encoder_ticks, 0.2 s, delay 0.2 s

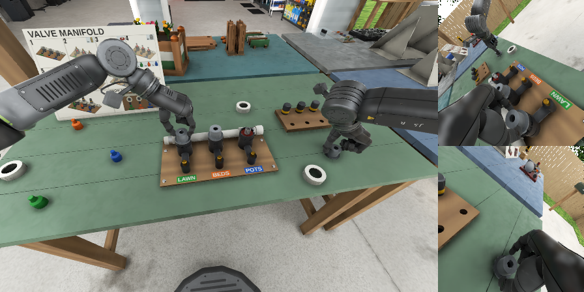R joints 127 60 -129 110 -109 98 -49, 456 -418 30, 0 0 -100, 7 -100 0, 29, tips 15 17 124, 16 77 126, 6 44 74, -10 40 66, -22 39 60. L joints 98 34 -80 87 114 -72 -44, 504 58 96, 2 -1 -100, 9 100 -1, 16, tips 16 -25 124, 16 -67 125, 7 -45 62, -10 -43 56, -22 -42 51. Torso joints 208. Base. Head -6 41. Camera 140 -10 441, 66 -7 -75, -10 -100 1
3496,2732,578,3299,812,3162,1495,29,15,17,124,16,77,126,6,44,74,-10,40,66,-22,39,60,3159,2435,1140,3043,3348,1233,1546,16,16,-25,124,16,-67,125,7,-45,62,-10,-43,56,-22,-42,51,208,0,0,2048,1983,2517

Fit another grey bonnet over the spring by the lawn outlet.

3497,2731,579,3299,814,3164,1496,26,15,20,124,16,74,126,6,44,73,-10,40,66,-21,39,59,3158,2435,1141,3043,3347,1232,1546,1,16,-35,122,16,-58,123,7,-45,63,-10,-43,56,-21,-41,51,208,0,0,2048,1983,2517
